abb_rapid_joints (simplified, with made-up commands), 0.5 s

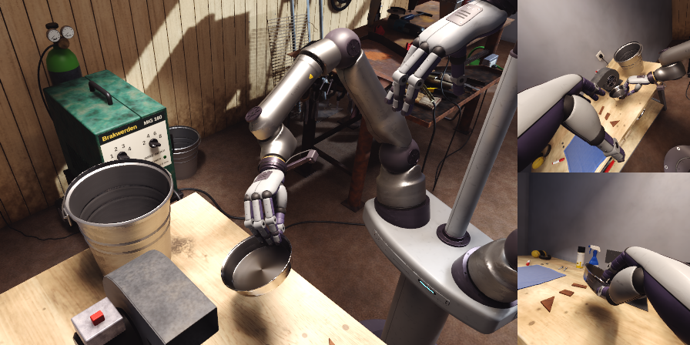R joints -5 24 101 88 36 -95, 536 -26 1050, 17 70 -69, 76 35 54, 0, tips 17 47 136, 23 62 138, 6 58 138, -13 61 132. L joints -68 13 56 -40 104 41, 314 67 1363, 0 0 -100, -99 14 0, 106, tips 17 12 136, 28 -115 137, 5 -116 138, -18 -116 134. Camera 861 505 1681, -38 -71 -60, -88 47 1
T_ROB_R: MoveAbsJ [-5.1,23.7,100.8,87.8,36.4,-95.0], v10, fine, tool0;
T_ROB_R: g_MoveTo 0.0;
T_ROB_R: Set_thumb [16.7,47.1,135.9];
T_ROB_R: Set_index [23.3,61.7,138.0];
T_ROB_R: Set_middle [5.5,58.1,138.3];
T_ROB_R: Set_ring [-12.7,61.1,132.2];
T_ROB_L: MoveAbsJ [-67.7,13.4,55.7,-40.0,103.6,40.6], v10, fine, tool0;
T_ROB_L: g_MoveTo 105.6;
T_ROB_L: Set_thumb [16.5,12.1,135.8];
T_ROB_L: Set_index [28.4,-114.9,137.3];
T_ROB_L: Set_middle [5.5,-115.6,137.8];
T_ROB_L: Set_ring [-17.6,-116.0,133.8];

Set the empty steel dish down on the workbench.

T_ROB_R: MoveAbsJ [-4.7,29.0,103.1,92.1,37.2,-123.7], v150, fine, tool0;
T_ROB_R: g_MoveTo 0.1;
T_ROB_R: Set_thumb [13.7,77.1,120.9];
T_ROB_R: Set_index [21.3,35.7,125.0];
T_ROB_R: Set_middle [5.5,50.6,134.5];
T_ROB_R: Set_ring [-12.7,58.0,131.2];
